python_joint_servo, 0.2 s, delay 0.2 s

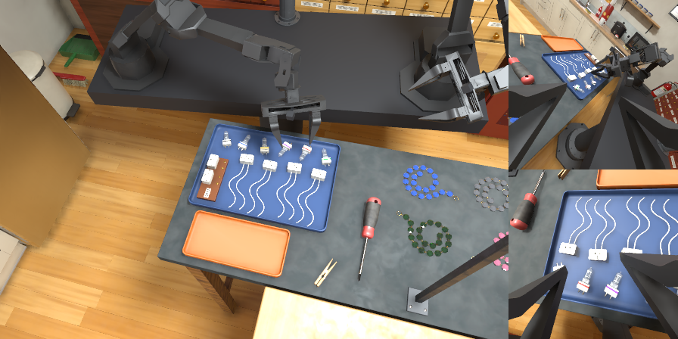R joints 69 48 42 151 -72 59, 373 80 949, 54 13 -83, 24 -97 1, 66. L joints -15 -22 136 71 81 88, 320 342 1061, 24 -90 -37, -87 -37 33, 66. Camera 893 110 1746, -47 -13 -87, -14 99 -7
right.servo_j([1.201, 0.831, 0.738, 2.641, -1.251, 1.036])
right.gripper.move(0.066)
left.servo_j([-0.258, -0.376, 2.380, 1.231, 1.410, 1.531])
left.gripper.move(0.066)

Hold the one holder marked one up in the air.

right.servo_j([1.214, 0.876, 0.738, 2.573, -1.322, 1.288])
